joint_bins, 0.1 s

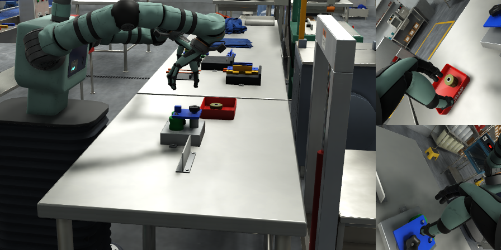R joints 119 38 -113 62 -107 148 -50, 518 -173 193, 0 0 -100, -89 -46 0, 60, tips 13 3 105, 21 76 106, 5 76 105. L joints 70 60 -38 125 99 -113 94, 480 147 187, 0 0 -100, -97 24 0, 44, tips 12 -10 104, 20 -67 106, 5 -67 105. Torso joints 223. Base. Camera 777 -1846 603, -14 94 -31, 99 15 1

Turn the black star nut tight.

done
